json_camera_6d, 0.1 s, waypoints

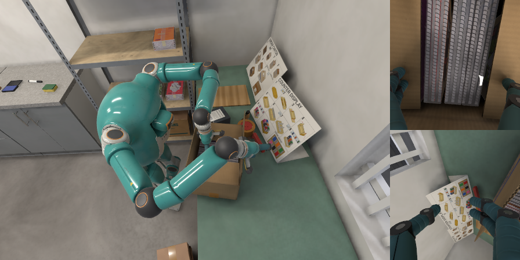R 254 82 776, 67 12 73, -72 31 61, 50, tips 0 -34 145, 12 33 147, -12 33 147. L 77 94 987, 22 64 74, -13 77 -63, 126, tips 0 88 137, 12 -88 138, -12 -87 138. Base. Camera 1015, -9 -63 -78
{"right": {"position": [0.254, 0.082, 0.776], "rotation": [0.157, 0.942, -0.297, -0.724, 0.314, 0.614], "gripper": 0.050, "thumb": [0.000, -0.034, 0.145], "index": [0.012, 0.033, 0.147], "middle": [-0.012, 0.033, 0.147]}, "left": {"position": [0.077, 0.094, 0.987], "rotation": [0.967, -0.043, -0.253, -0.130, 0.769, -0.626], "gripper": 0.126, "thumb": [0.000, 0.088, 0.137], "index": [0.012, -0.088, 0.138], "middle": [-0.012, -0.087, 0.138]}, "base": [0.000, 0.000, 0.000]}

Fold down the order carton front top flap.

{"right": {"position": [0.236, 0.086, 0.791], "rotation": [0.154, 0.944, -0.292, -0.733, 0.308, 0.606], "gripper": 0.050, "thumb": [0.000, -0.035, 0.145], "index": [0.012, 0.033, 0.147], "middle": [-0.012, 0.034, 0.147]}, "left": {"position": [0.078, 0.095, 0.989], "rotation": [0.967, -0.045, -0.252, -0.128, 0.767, -0.628], "gripper": 0.126, "thumb": [0.000, 0.089, 0.137], "index": [0.012, -0.090, 0.137], "middle": [-0.012, -0.089, 0.137]}, "base": [0.000, 0.000, -0.001]}
